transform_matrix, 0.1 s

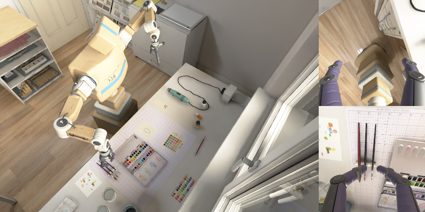R 340 -561 80, 6 -10 -99, 24 97 -8, 20, tips 0 -19 146, 0 18 147. L 264 344 176, 0 0 -100, 77 -64 0, 126, tips 0 75 146, 0 -74 147. Base. Camera 775 -842 1406, -19 51 -84, 92 39 2
right matrix: -0.969 0.239 0.062 0.340 0.233 0.967 -0.101 -0.561 -0.084 -0.083 -0.993 0.080; gripper: 0.020; thumb: 0.000 -0.019 0.146; index: 0.000 0.018 0.147
left matrix: 0.643 0.766 -0.001 0.264 0.766 -0.643 -0.001 0.344 -0.001 0.000 -1.000 0.176; gripper: 0.126; thumb: 0.000 0.075 0.146; index: 0.000 -0.074 0.147
base: 0.000 0.000 0.000

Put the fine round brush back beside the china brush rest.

right matrix: -0.968 0.240 0.069 0.336 0.236 0.970 -0.056 -0.562 -0.081 -0.038 -0.996 0.114; gripper: 0.027; thumb: 0.000 -0.023 0.146; index: 0.000 0.022 0.147
left matrix: 0.643 0.766 0.000 0.264 0.766 -0.643 -0.002 0.344 -0.001 0.001 -1.000 0.176
